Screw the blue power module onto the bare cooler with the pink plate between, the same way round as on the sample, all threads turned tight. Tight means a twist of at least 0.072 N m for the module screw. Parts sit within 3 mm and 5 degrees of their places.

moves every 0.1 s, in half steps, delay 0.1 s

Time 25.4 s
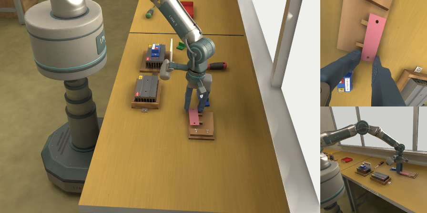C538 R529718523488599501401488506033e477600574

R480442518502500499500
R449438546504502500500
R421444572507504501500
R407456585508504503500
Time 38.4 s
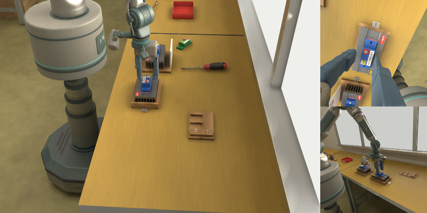C538 R485699551498600499400498509045e452553586

hold
hold
hold
hold
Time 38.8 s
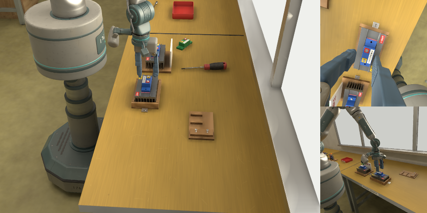C538 R485697551498600499400498509045e451551588

R514498482495496504467
R533500458488492508500
R558506431480490514500
R576508412471488518500
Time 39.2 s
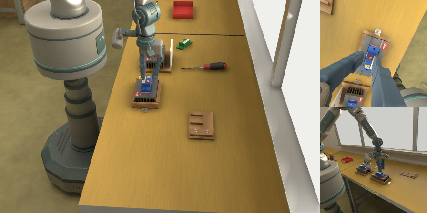C538 R490697545494600494400495506014e454554587

R587506398463490520500
R589504392456490519500
R590504391448492516500
R592502391443494511500
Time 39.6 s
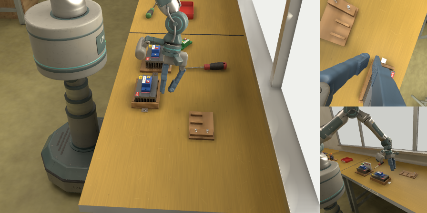C538 R509700522481592467402481502012e467568585

R594500390438496505500
R594500390435496497500
R589502398436496490500
R582504411439496487500
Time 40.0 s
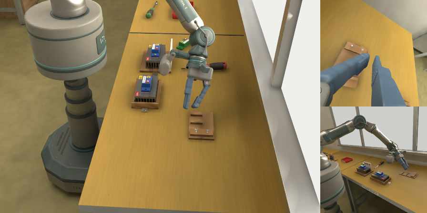C538 R529701499479569431402480509012e481590584

R564508430449496486500
R547514449462496489500
R525518473478498495500
R507522492490498498500
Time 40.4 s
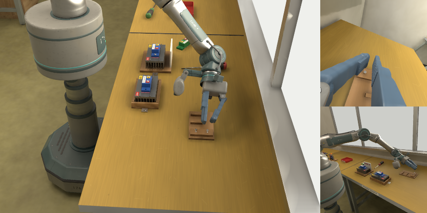C538 R541704485485546412401491513012e487615583

R498512501
hold
R497498504
hold
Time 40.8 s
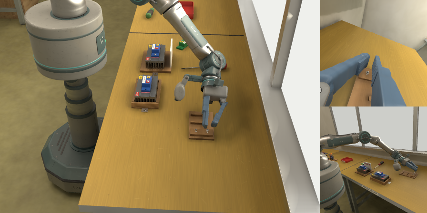C538 R542707484485544411401492512012e487621583

hold
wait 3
R495508503
R492520502
R492524502
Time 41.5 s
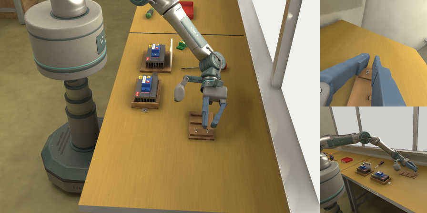C538 R541709484485544411401491512012e487621583

R496518502
R499514503
R499510503
R499508503
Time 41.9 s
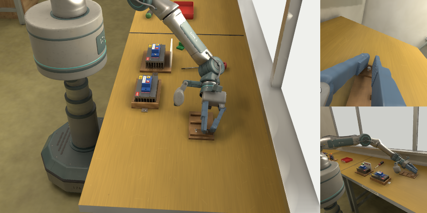C538 R541713484485544411401491512012e487626583

R501504502
hold
hold
hold
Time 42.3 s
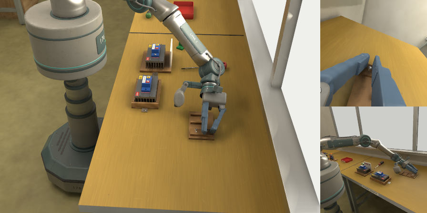C538 R541714484485543411401491512012e487628583

hold
R497504504502500499495
hold
hold
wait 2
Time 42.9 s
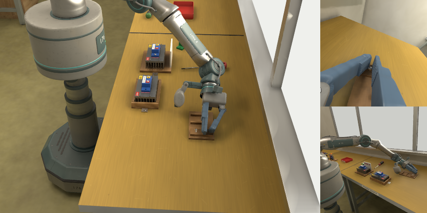C538 R541714484485543411401492513008e487628583

hold
R498482505
R496458506
R483424517
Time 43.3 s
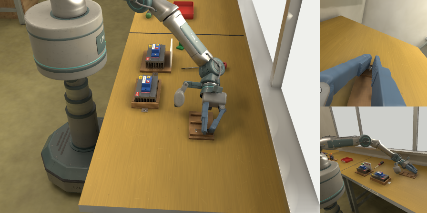C538 R541713484485544411401491512007e487627583

R464412532503502501500
R440426555505504502500
R418452574507504501500
R405472584507506501500
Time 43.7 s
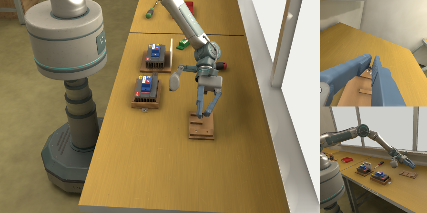C538 R535698490485545412401491513007e486603585

R404482587507508501500
R404490587
R404490587504506498500
R404490587505506496500
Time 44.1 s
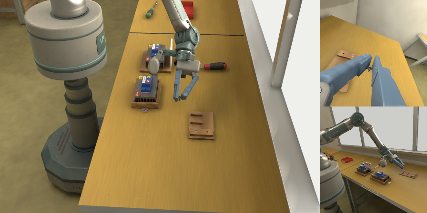C538 R515694509482549415402490515007e482582591

R405490584505506496500
R413494578505506496500
R424498569
R441506554504504498500
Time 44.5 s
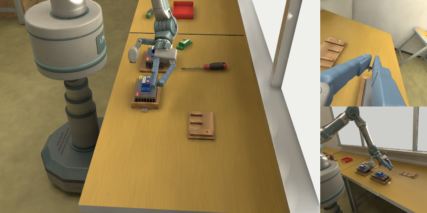C538 R496692526482552416402494517007e477570597

R456514538
R476520520
R491522509
R497514504
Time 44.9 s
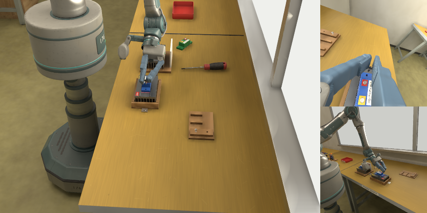C538 R487695534482553417402495518007e477569599

hold
hold
hold
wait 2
R497504504501502497500
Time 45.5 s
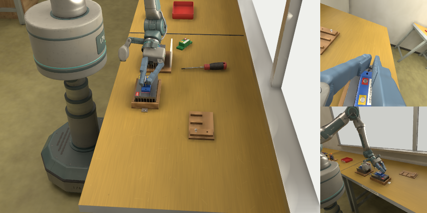C538 R486697535481554418402494519007e479570598

R497512504500502496500
R497514504
R497510504
R499504503
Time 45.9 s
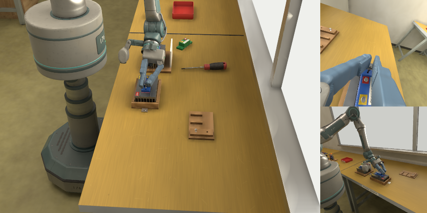C538 R486700535481554418402496520007e479572598

hold
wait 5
R496498502
R496502502
R496504502
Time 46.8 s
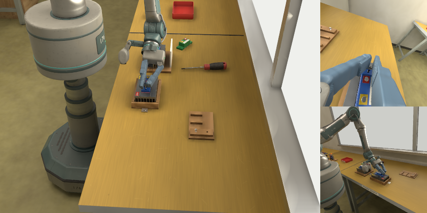C538 R486701535481554418402496520007e480573598

R498504501
R498504501
R499504503
R499502503
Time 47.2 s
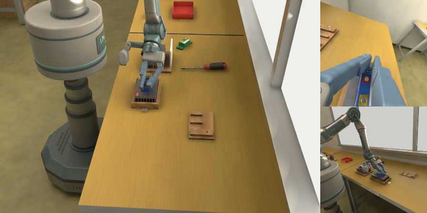C538 R486702535481554418402496520007e480574597

hold
hold
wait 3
R497498504499500498506
hold
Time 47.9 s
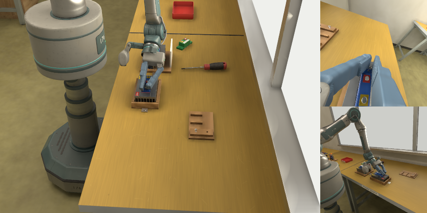C538 R486703535481554418402496520007e481575597

R498498501500500500500
hold
hold
hold
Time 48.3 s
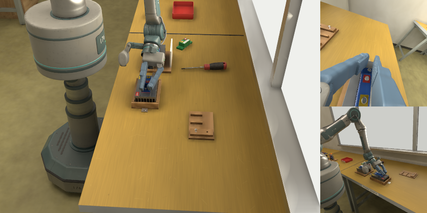C538 R486703535482554418402496520013e481575597

R497492504
R497484504
R499476503
R498470501
R498468501
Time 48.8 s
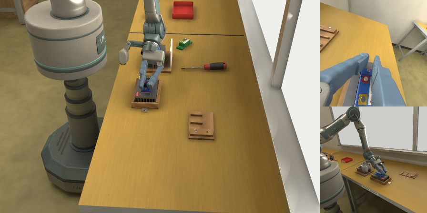C538 R486701535482554418402496520013e480573598

R496474502
R496482502
hold
hold
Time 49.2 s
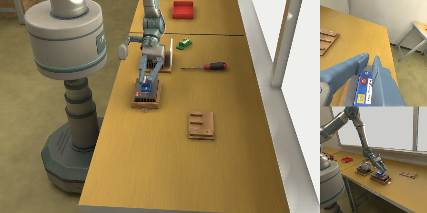C538 R486696535482554418402496519013e477568599

hold
R503498496498514490500
R508498489495530480500
R515498484495544471500
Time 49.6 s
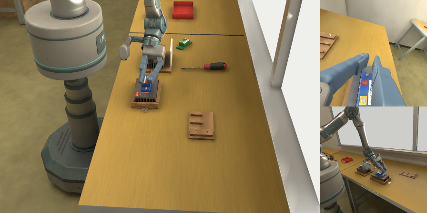C538 R486696534478554419404501527013e477568599

R517498481495554465500
R518500478493558461500
R517500479494560459500
R517500481496560458500
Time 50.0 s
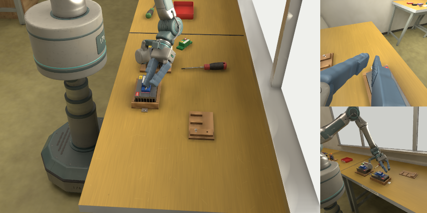C538 R490696529462559429426526561013e479572596

R520500482496558458500
R520502482498558459500
R520502482498560459500
R520502482501560460500
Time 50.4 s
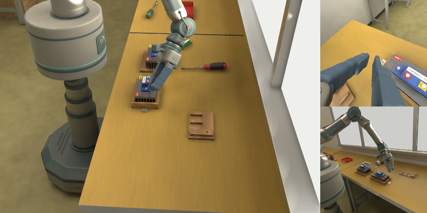C538 R495697525454571447471545585013e477574591

R521502484504560461500
R523500483504560461500
R524502484504560461500
R524502484506560462500
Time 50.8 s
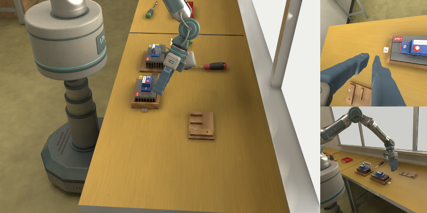C538 R501698521457585470526543586013e473577584

R525502484508560461500
R527500483509562463500
R529500482512562464500
R529500482514562465500
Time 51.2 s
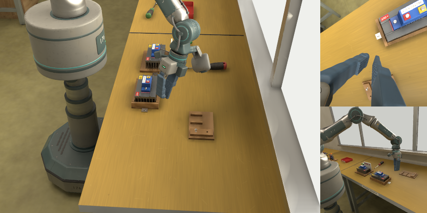C538 R507698517474596492572525565013e468579576

R528500480517560466500
R530498479519560465500
R531498481521562466500
R531498481522562467500
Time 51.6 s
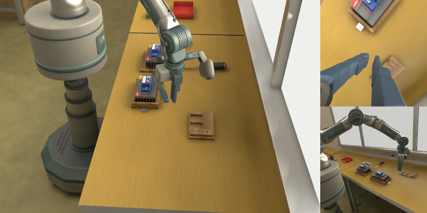C538 R514699511501599511596496526013e462583568

R533496480525560468500
R532496478527558468500
R531496477529558469500
R531496477532558470500
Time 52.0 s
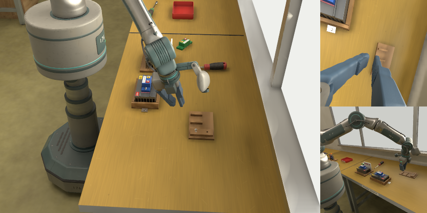C538 R521698506532592523594473479013e455588560

R534496478537556470500
R533496476539554471500
R534496473539554471500
R535498475541554470500
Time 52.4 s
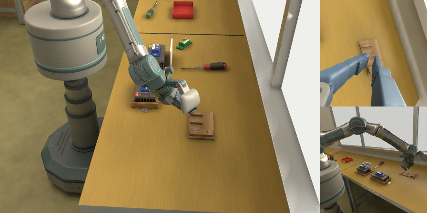C538 R528698500561575527569468435013e450597554

R532500474541554470500
R531504472540552472500
R528510474536550474500
R520524482527538478500
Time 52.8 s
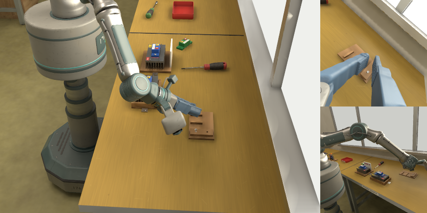C538 R536699493583553517531482407013e447605550

R513536490517526485500
R507536497510512493500
R502528504
R498514505
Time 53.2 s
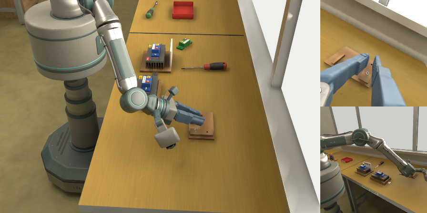C538 R538706490590544509514492401013e447614548

R497502504
hold
hold
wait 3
R499510498
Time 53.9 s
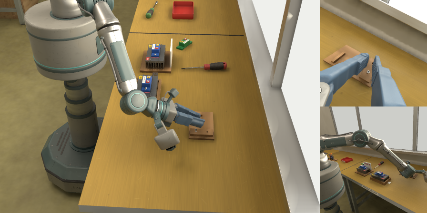C538 R538707490589544509514492401013e447616548

R500524496497502499500
R498526496
R498518501
R498512505
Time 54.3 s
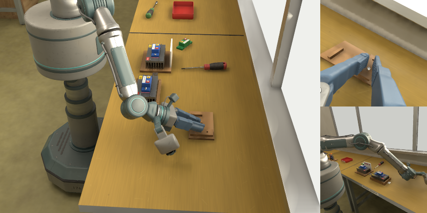C538 R538712489590544508514491401013e447621548

R499508507
hold
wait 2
R498504505501500502494
hold
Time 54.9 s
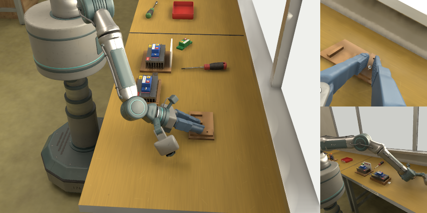C538 R538713489590543508513490401013e447622548

hold
hold
hold
R498504505500500500497
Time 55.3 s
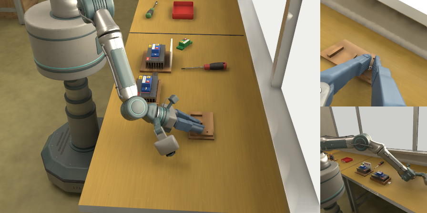C538 R538713489590543508513490401008e447622548

hold
hold
R498478505
R498448505
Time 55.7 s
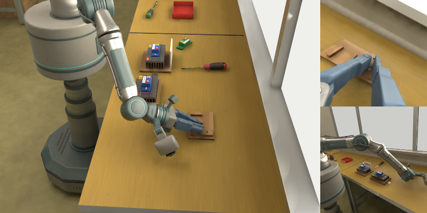C538 R538713489590543508513490401007e447622548

R496404506501498502500
R491382518501494502500
R474386548497482504500
R454412581493468510500
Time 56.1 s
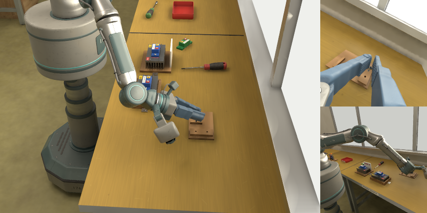C538 R538697491589544509515491401007e447606549

R437446607493456512500
R428474624493448512500
R424492630494444511500
R422496631496442511500
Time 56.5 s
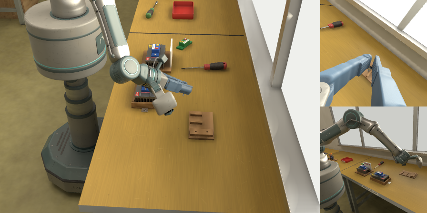C538 R526684512580551531542487410007e443586554

R422498631497440508500
R421498632501438506500
R420500630505434506500
R421502628507434506500
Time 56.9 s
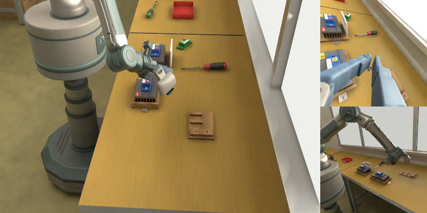C538 R510684539558557558576488436007e443577559

R427510614509440505500
R437518596508448503500
R456536562507464501500
R476550533505482502500
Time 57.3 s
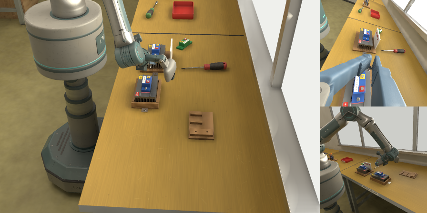C538 R495687563526555579596493473007e447576562

R491546513
R496532506500496500500
R497516504
R499504503498500501500
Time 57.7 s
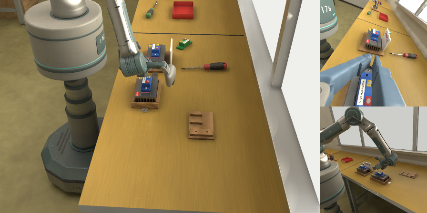C538 R492696567519553583598494481007e451583560

hold
hold
hold
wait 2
R497506499498498496500
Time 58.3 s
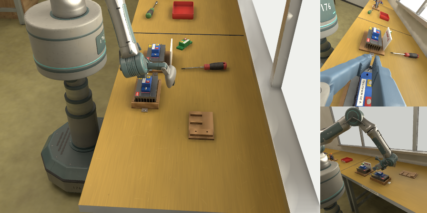C538 R492697567519554582598494481007e451584560

R498514496497496493500
R498516496
R497512499497498499500
R498506501
